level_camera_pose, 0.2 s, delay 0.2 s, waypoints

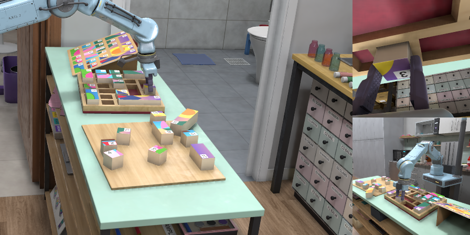R -30 711 1987, 13 99 3, -21 0 98, 38. Base. Camera 763, 4 39 92, 100 -10 0
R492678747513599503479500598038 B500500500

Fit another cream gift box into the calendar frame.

R492679747513599503478500597048
